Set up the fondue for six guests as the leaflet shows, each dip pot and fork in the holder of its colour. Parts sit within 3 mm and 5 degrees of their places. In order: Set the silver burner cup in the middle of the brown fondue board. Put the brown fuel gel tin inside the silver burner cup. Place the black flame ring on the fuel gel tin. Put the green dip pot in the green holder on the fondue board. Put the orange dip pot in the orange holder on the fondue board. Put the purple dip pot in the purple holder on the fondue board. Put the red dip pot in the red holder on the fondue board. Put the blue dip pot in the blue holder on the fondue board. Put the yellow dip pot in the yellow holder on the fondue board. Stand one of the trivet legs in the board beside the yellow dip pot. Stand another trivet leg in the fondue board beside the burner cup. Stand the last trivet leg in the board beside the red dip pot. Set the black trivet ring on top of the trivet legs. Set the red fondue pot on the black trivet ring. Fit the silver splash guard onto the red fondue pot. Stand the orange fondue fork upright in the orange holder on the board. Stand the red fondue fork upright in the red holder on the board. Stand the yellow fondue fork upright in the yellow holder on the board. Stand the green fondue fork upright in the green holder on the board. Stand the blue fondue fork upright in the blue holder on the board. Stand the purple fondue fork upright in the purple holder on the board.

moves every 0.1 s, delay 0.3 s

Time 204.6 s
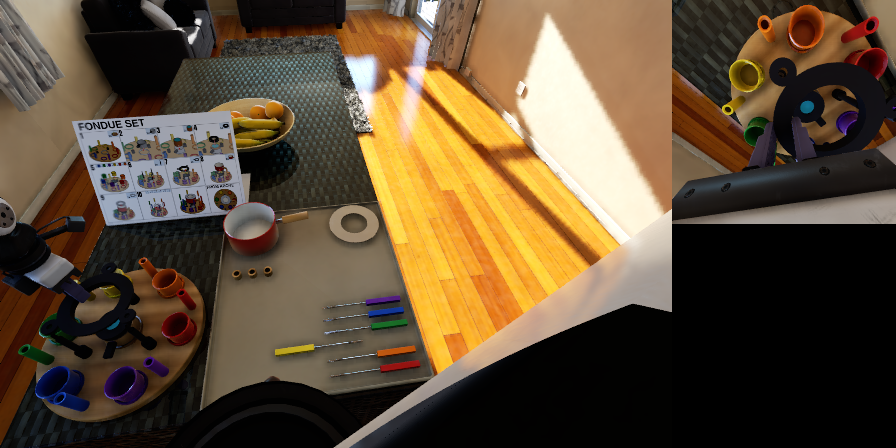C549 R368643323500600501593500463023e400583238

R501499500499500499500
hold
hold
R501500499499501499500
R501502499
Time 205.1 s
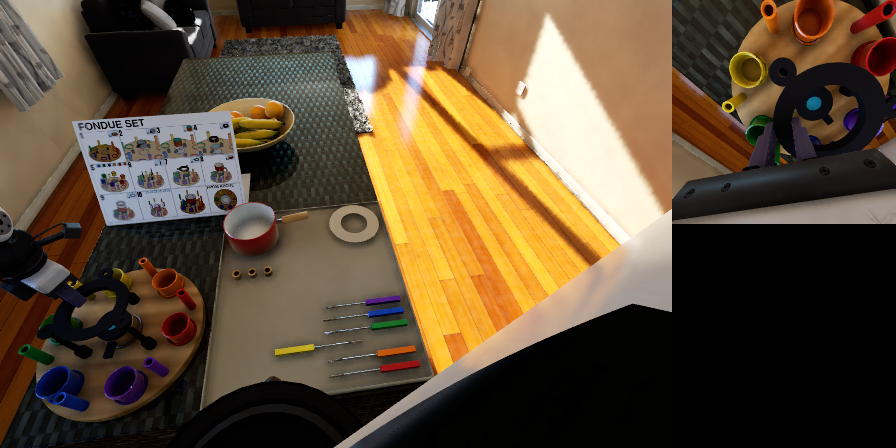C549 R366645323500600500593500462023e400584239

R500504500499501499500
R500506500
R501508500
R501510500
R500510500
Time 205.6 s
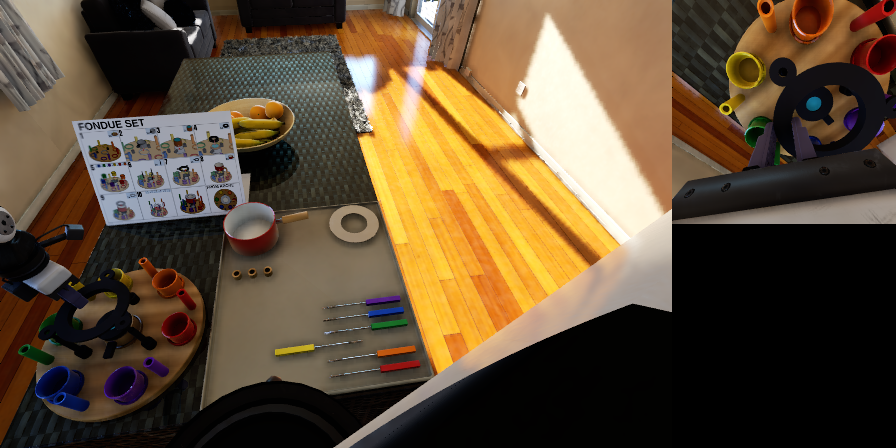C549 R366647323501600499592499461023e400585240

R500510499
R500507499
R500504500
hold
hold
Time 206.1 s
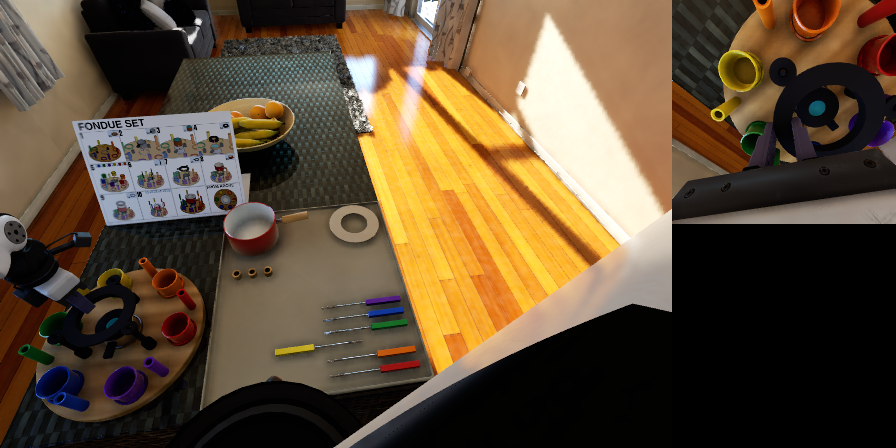C549 R366653323501600499592499461023e401587240

R500501500500500500510
R500501500500500500508
hold
hold
hold
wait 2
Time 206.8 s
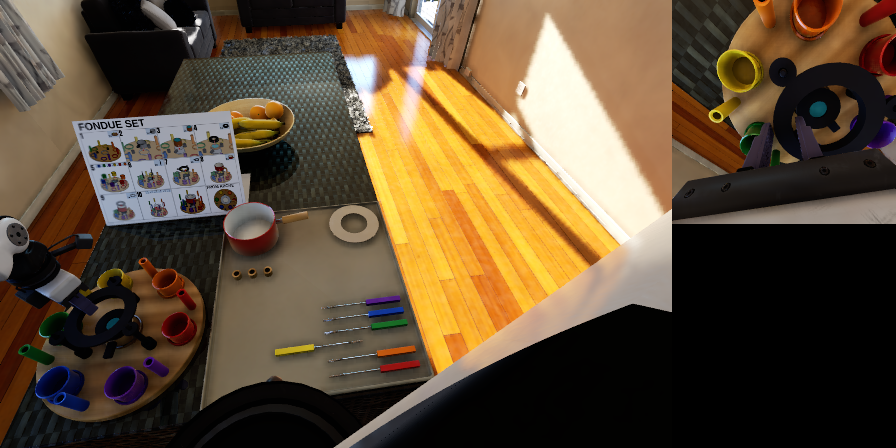C549 R366654323501600499592499461033e401588240

hold
R500491500
R502482501
R511477507500501500500
R523477514500502500500
R533481521500503500500
R540487526500503500485e499498515
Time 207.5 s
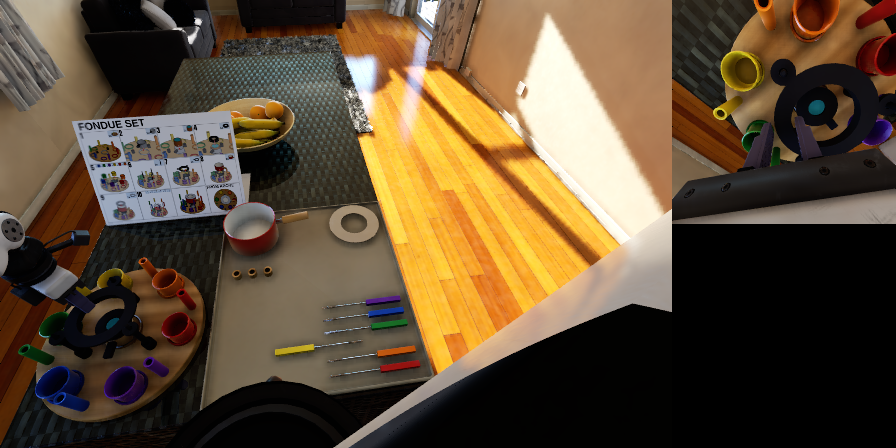C549 R367650323500600499592499461031e401586240

R543491528500503500500
R543494528500504500500
R543495527500504499500
R544498527500503499500
R544499528501503500500
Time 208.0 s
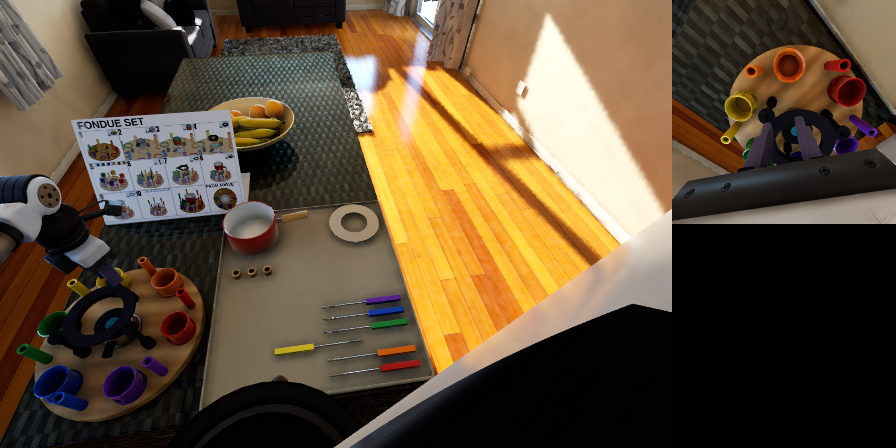C549 R382641333500600499590500457031e400582246

R544501528501504500500
R544502528500504500500
R543503528500503500500
R543503528500503500500e508506532
R543505527501503499500
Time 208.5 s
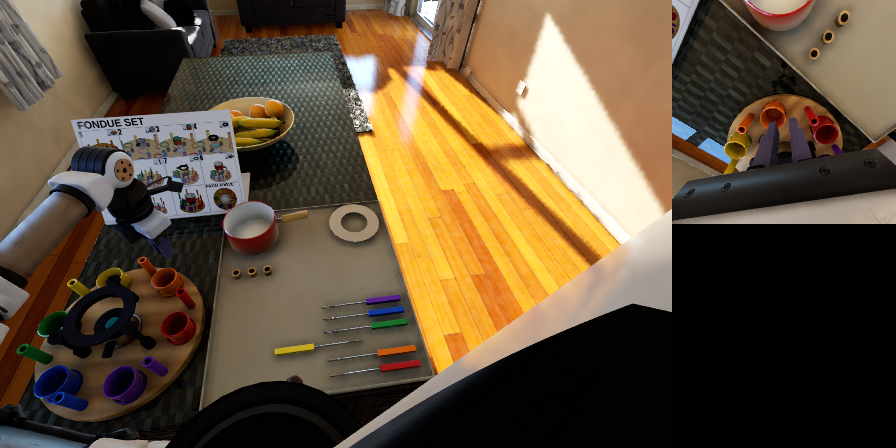C549 R408639349500600500587500450016e401581259

R543507527501504499500
R543509527500504500500
R543511527500503500500
R541514526500503500500
R534517522500503500500
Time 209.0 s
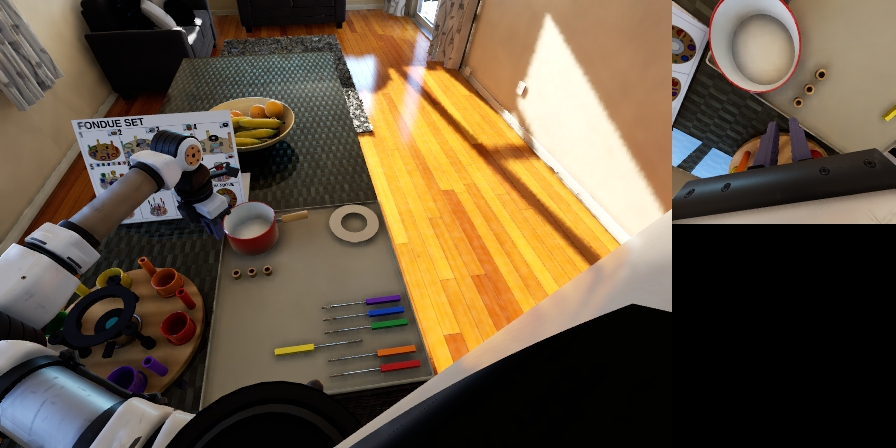C549 R432641364500600500583500445016e406583278

R526519517501502500500
R516517511
R508514505
R503508502
hold
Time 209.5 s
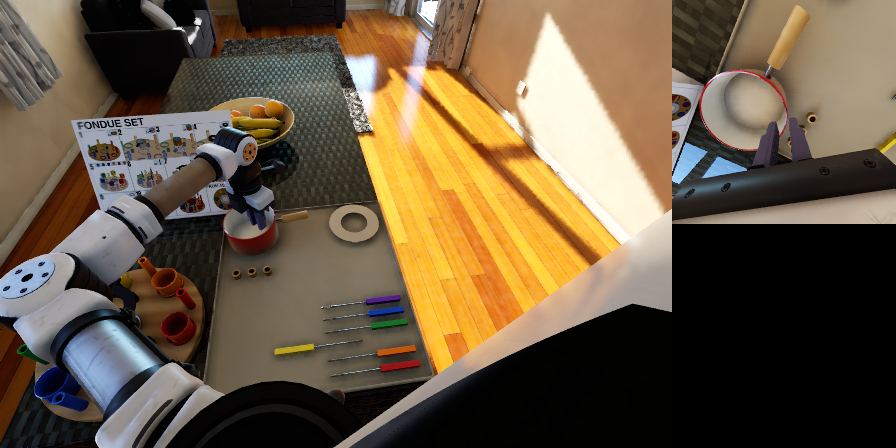C549 R452650377500600500580500441016e415586295

hold
hold
R500502499500501500500
R500504499
R500507499
R499509499
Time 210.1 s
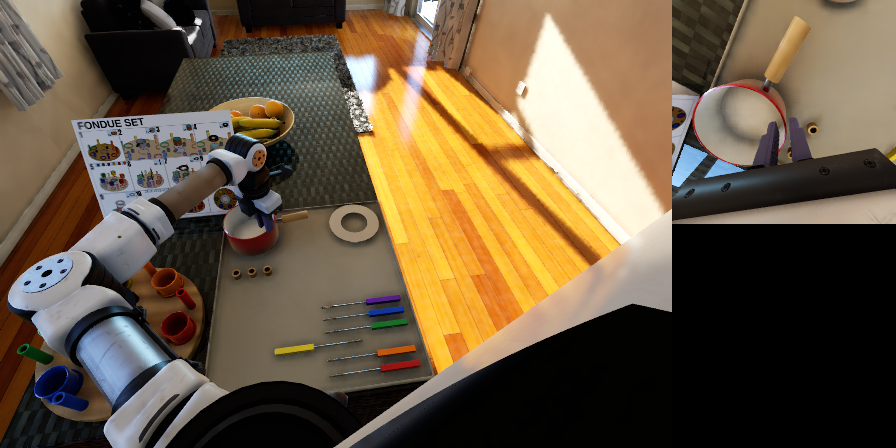C549 R454654378500600500580500440016e416588296

R499515500
R500521500
R501524500
R500523500
R500516500
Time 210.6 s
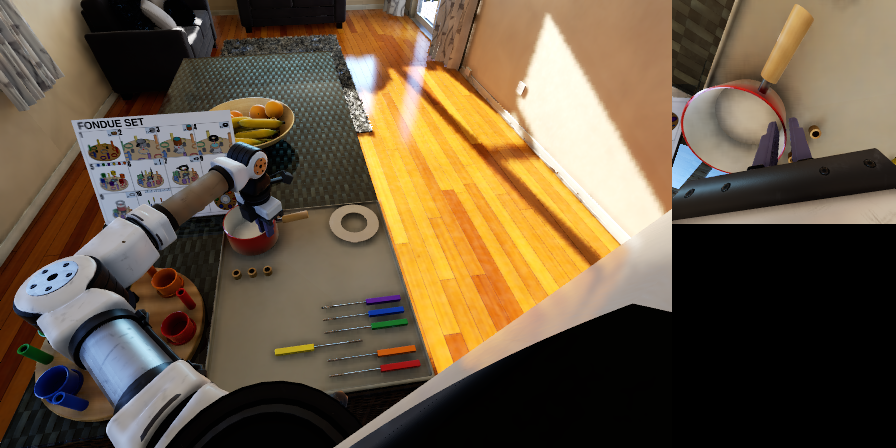C549 R454659378500600500580500440016e416591296

R500507500
hold
hold
R500500500500500500484
hold
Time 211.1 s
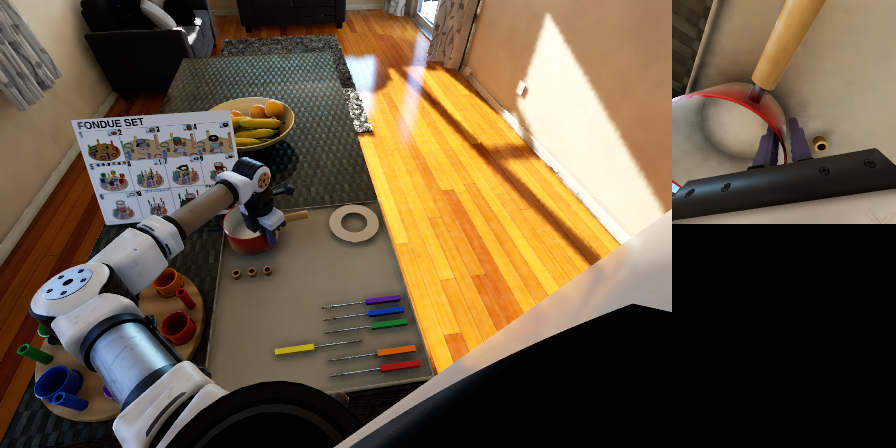C549 R454668378500600500580500440016e417595296

hold
hold
hold
hold
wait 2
R500491499499500499500
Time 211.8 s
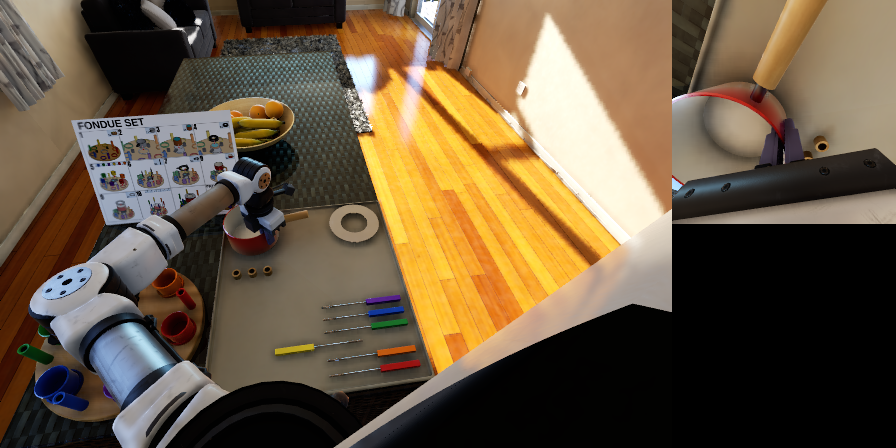C549 R454668378499600501580502440005e417595296

R498481498500500500500e496494496
R492470494
R488463487501501501500
R481462479501502500500
R475466473501503500500
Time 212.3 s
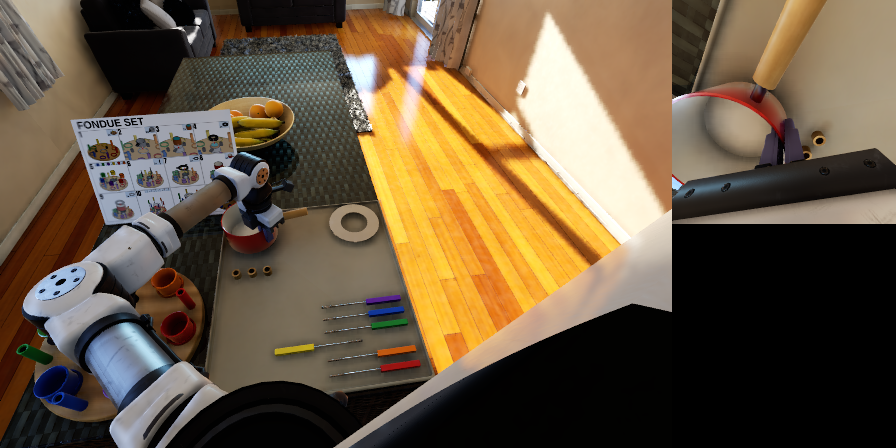C549 R453663377499600501580501440005e417593295

R471470468500503501500
R471473466500503501500
R469476464501503501500
R468479464501504500500
R467481463500504500500e489493455
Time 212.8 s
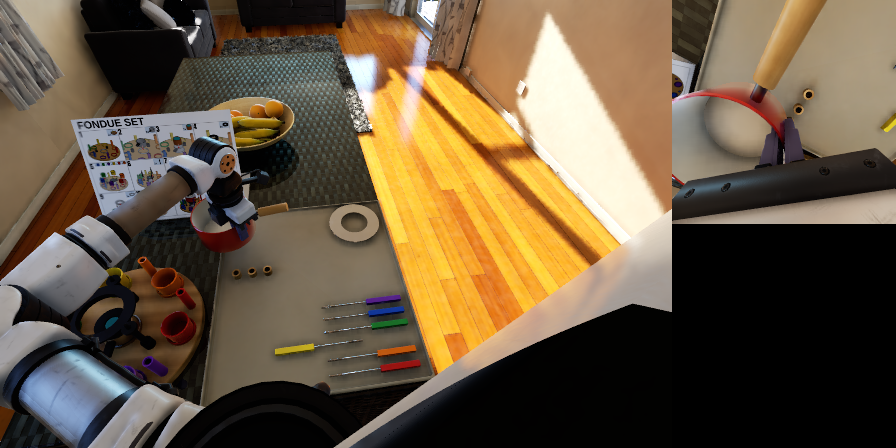C549 R443646365500600501577501437005e408584282

R468483463500503501500e492497456
R468485463500503501500e494494455
R467487462500503501500e497494457
R467488462500503500500e499495456
R466489463501504500500
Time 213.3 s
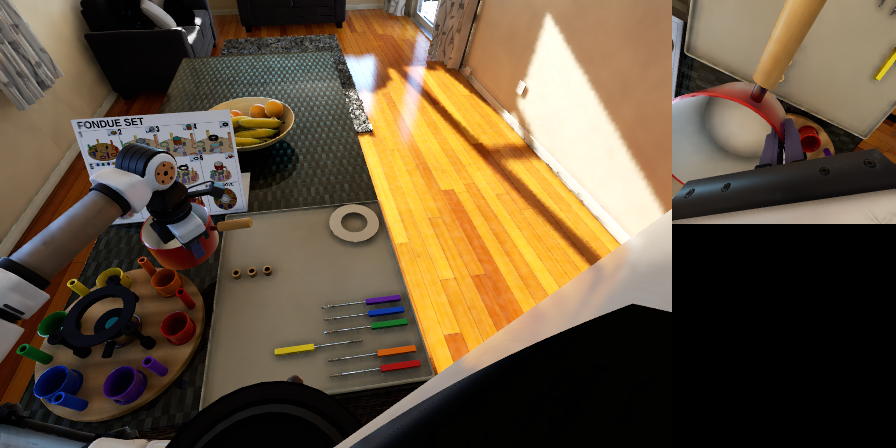C549 R424635344500600501573501431005e401580258

R466492462501504501500
R467494461500503501500
R467497461500503501500
R467501463501503501500
R471507468501503500500
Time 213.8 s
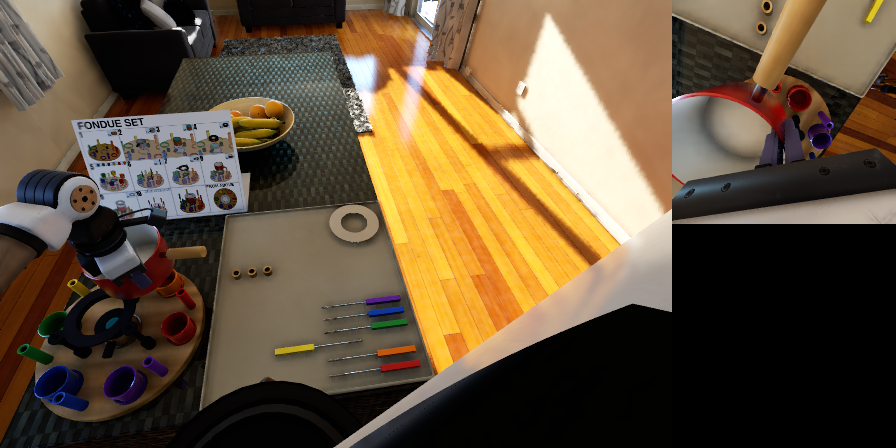C549 R406631323500600501567501426005e401578234

R477511474500502500500
R486512484
R494511493
R498506498
hold
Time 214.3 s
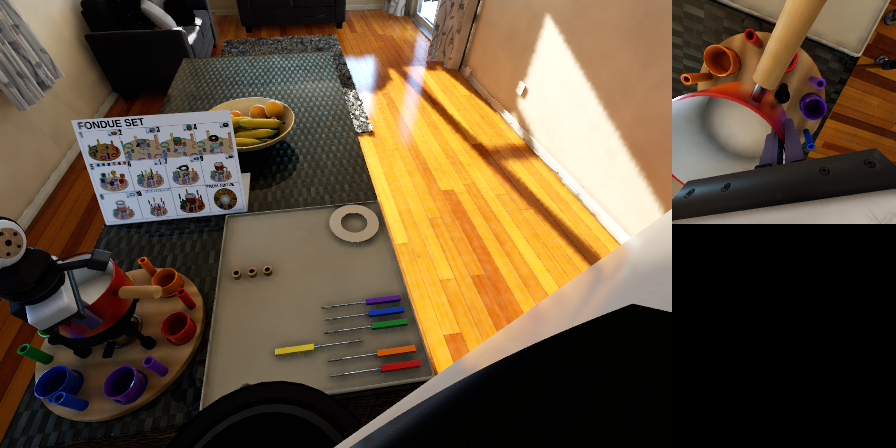C549 R391635305500600500564500423005e405579217

hold
R500498500502501501500
hold
hold
R500500500
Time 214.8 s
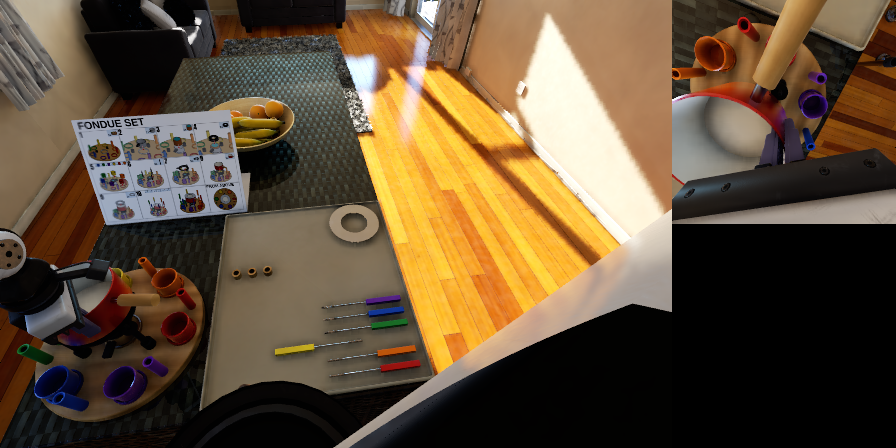C549 R390637304500600500564500423005e405580215

R499502500502500501500
R499504500503500501500
R500504500
R501503500
R500503500
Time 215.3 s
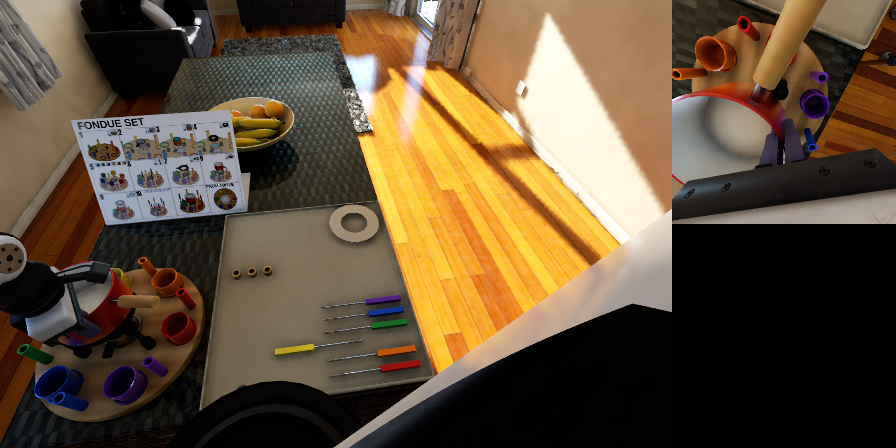C549 R389638304499600503563503422005e406581214

R500502500
R500501500
hold
hold
R500500501500501500510
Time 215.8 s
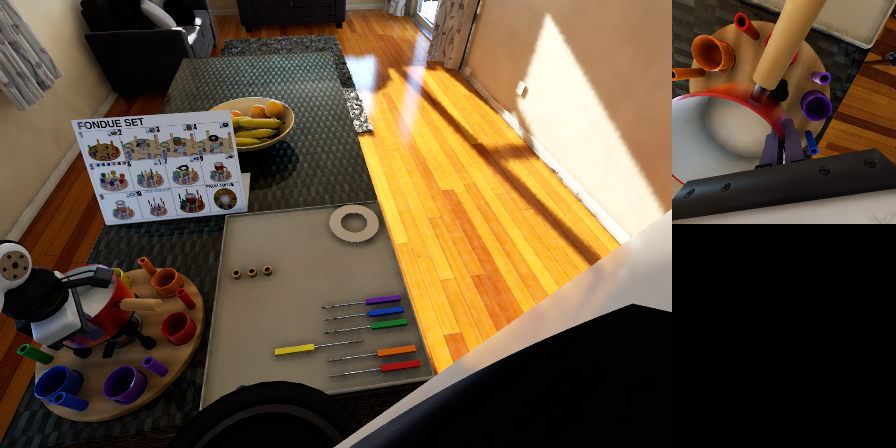C549 R389641304499600503563503422005e406583213

R500500501500501500507
hold
hold
hold
hold
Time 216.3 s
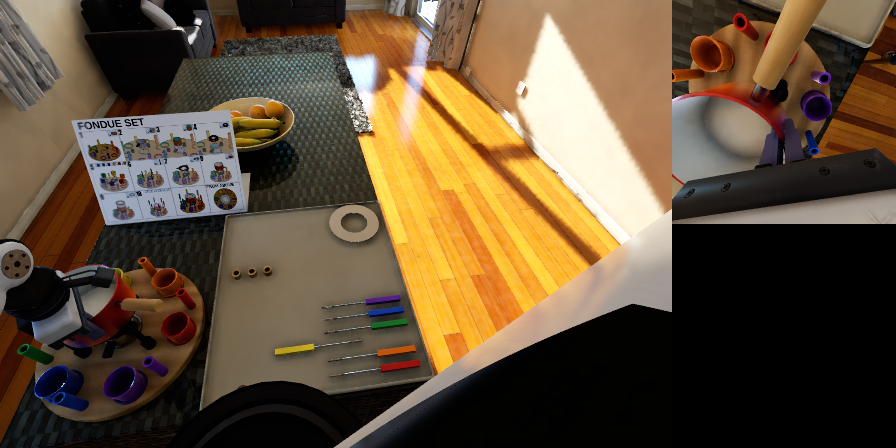C549 R389641304499600502562503422005e406583214

hold
hold
R500491500
R500479500e500493499
R502468502
R507464506500499500500
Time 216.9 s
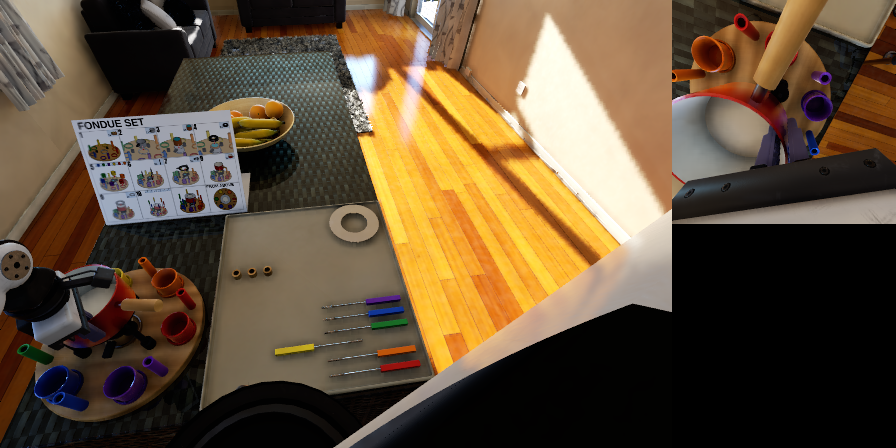C549 R389641304499600503562503422012e406583214

R520470518500497500500
R533479530500496500500
R539488536499495499500
R541493537499495499535
R541496538500495500500
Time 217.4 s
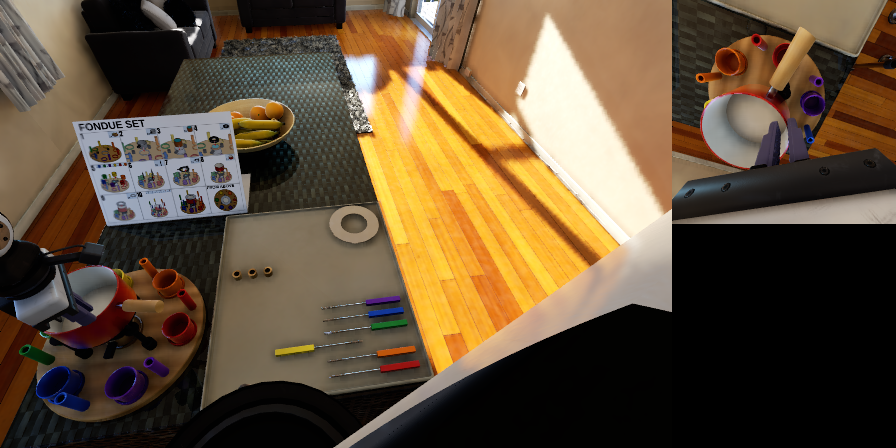C549 R393627308499600504564504423012e405577217

R541498538500494500500
R541500538500494499500
R541501538500495499500e499501546
R541502537500495500500
R541503537500495500500
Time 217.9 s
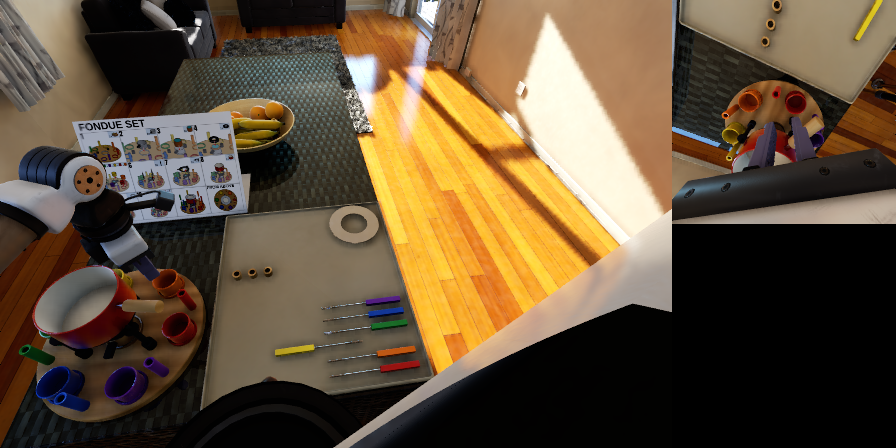C549 R415623328498600502571503430030e400572238

R541504538500495500500
R541506538500495499500
R541507538500494499500
R541508537500494500500
R540509537501495500500
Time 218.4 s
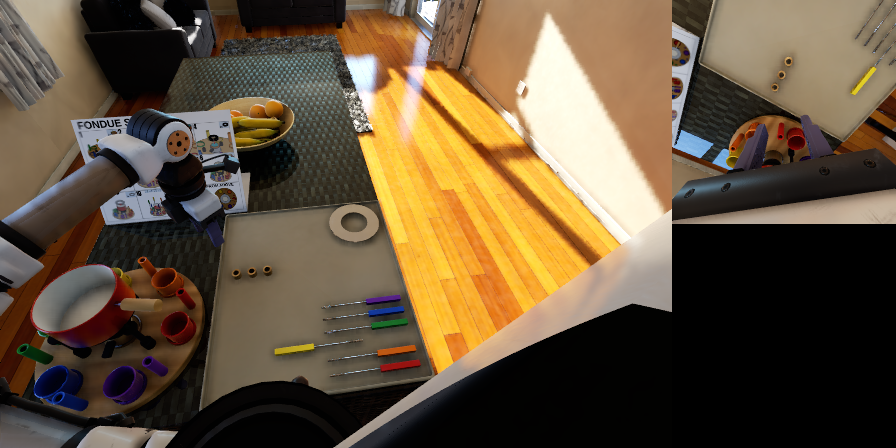C549 R436622347499600501577502437047e402570265

R540511537501495499500
R540512537500495499500
R540513537500495500500e529509543
R540516536500495500500e531511540
R539518535500495500500e533511537
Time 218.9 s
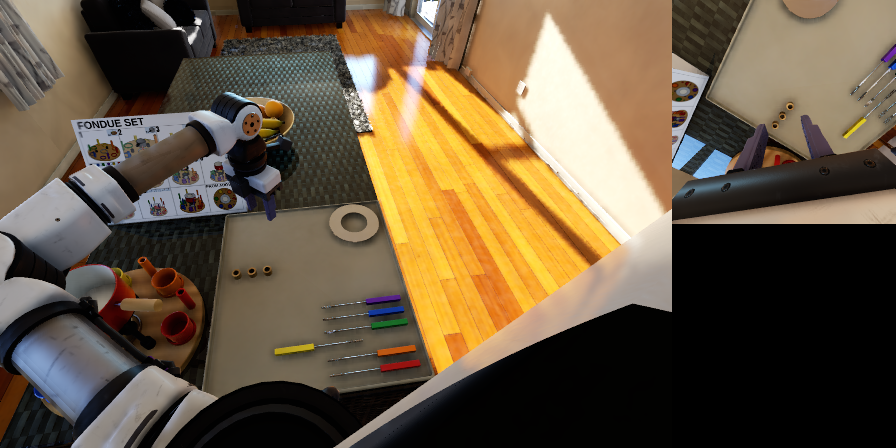C549 R458627367499600501583501445047e413571292

R538520535500495500500
R537523534501495500500
R535528533501496499500
R532533531501496499500
R528539526500496500500
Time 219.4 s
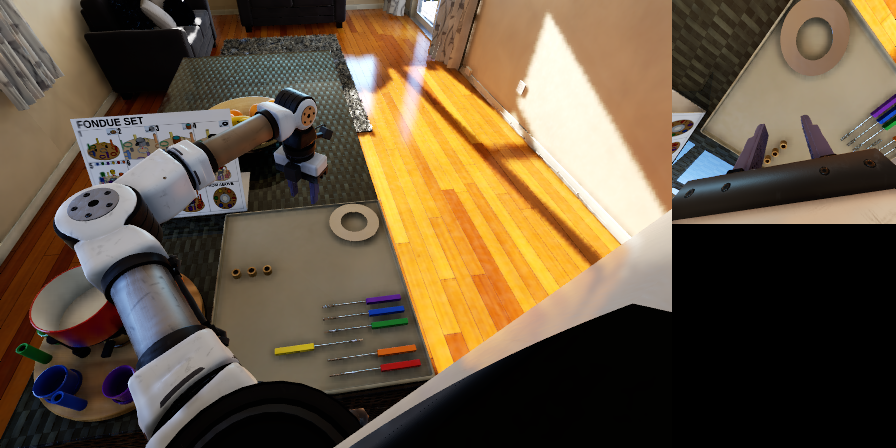C549 R482636389499600499589500454047e431575314

R522544521500497500500
R513544513
R505539506
R500530502501500500500
R500520501
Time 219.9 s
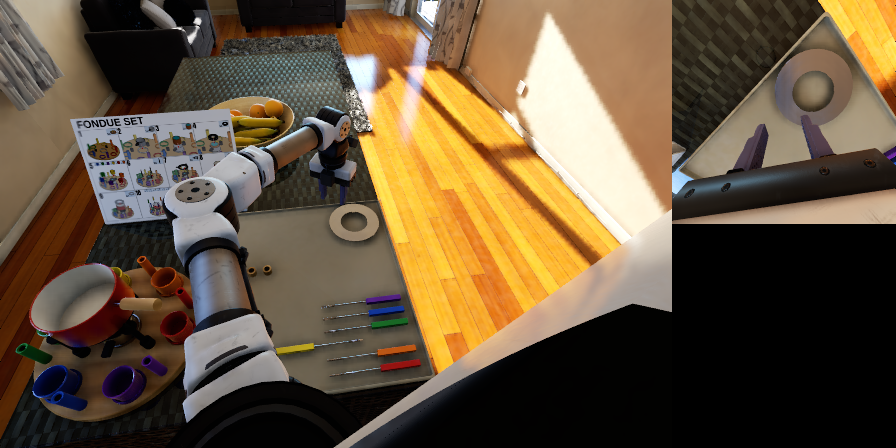C549 R498655404500600499592500461047e452585327

R500510500
hold
hold
hold
R500504500
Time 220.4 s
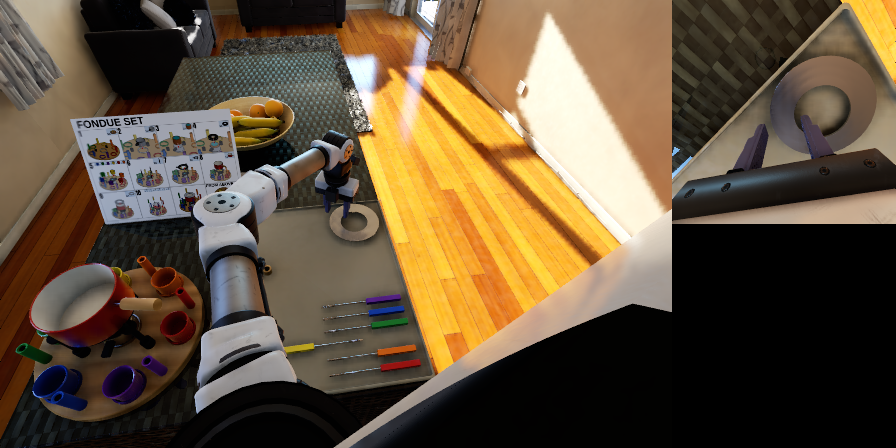C549 R500669405500600500592500461047e456592328

R500508500
R500511500
R500512500
R500509500
R500505500
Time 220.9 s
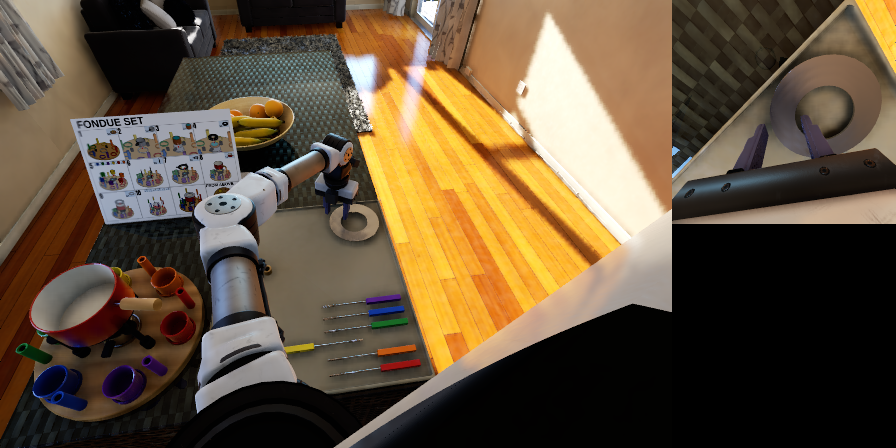C549 R500671405500600500592500461047e456593328

hold
hold
R500500500500499500475
hold
hold
hold
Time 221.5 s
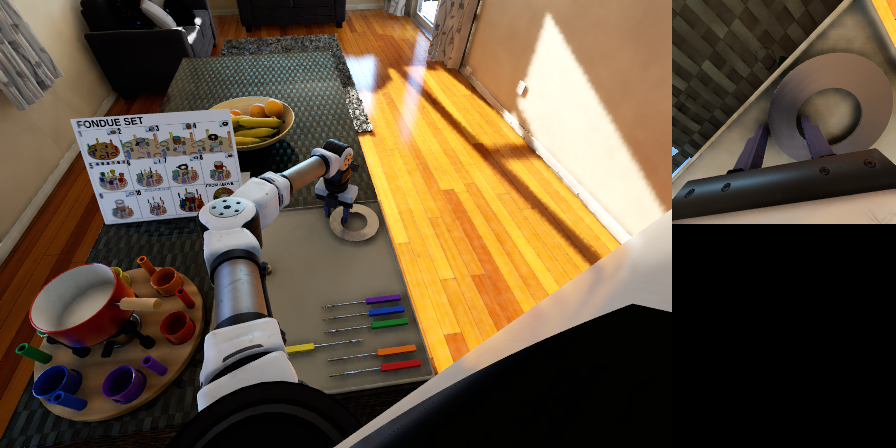C549 R500675405500600500592500461047e457595328

hold
hold
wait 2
R499491500
R498480498500501500500
R494469495500503500500
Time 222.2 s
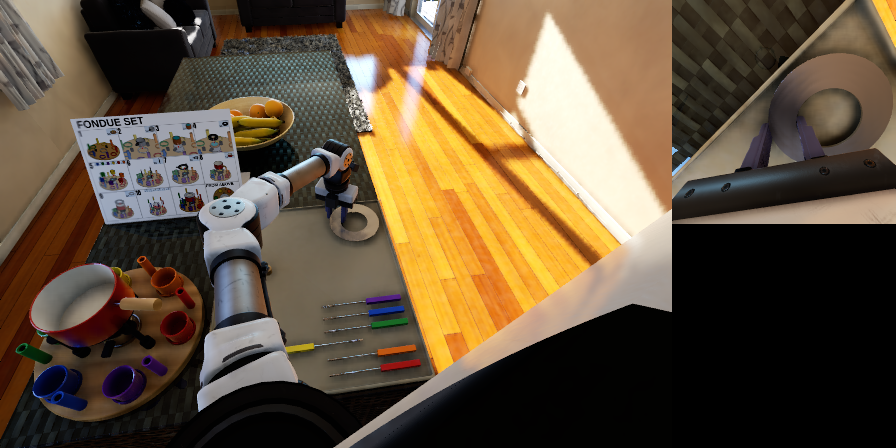C549 R500675405500600500593500462035e457595328

R489462491500505500500
R480459486500509500500
R473460481500513499500
R468463478499515499500
R464467475499517500500
